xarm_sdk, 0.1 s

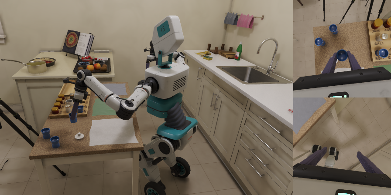R 362 -250 140, 0 0 -100, 0 -100 0, 128. L 254 641 118, 20 26 -95, 79 -61 0, 43. Base. Camera -699 1171 744, 56 -71 -44, -77 -63 4
right.set_servo_cartesian([362.4, -250.1, 140.1, 180.0, 0.0, 0.0])
right.set_gripper_position(850)
left.set_servo_cartesian([254.4, 640.7, 117.7, -179.8, -19.1, 52.1])
left.set_gripper_position(285)
base.move(0.0, 0.0, 0.0)

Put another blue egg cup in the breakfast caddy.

right.set_servo_cartesian([362.2, -250.1, 139.9, 180.0, 0.0, 0.0])
left.set_servo_cartesian([289.6, 609.2, 118.2, -180.0, -18.5, 48.2])
left.set_gripper_position(265)
